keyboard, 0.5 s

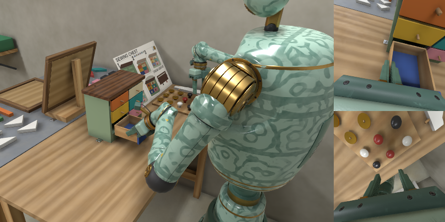R 201 598 1293, 5 99 -13, 81 3 59, 50. L -121 636 931, -69 64 34, 44 0 90, 5. Base. Camera 716, 2 49 87, 100 -5 0

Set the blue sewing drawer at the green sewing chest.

L> a15 w9 j1 x5
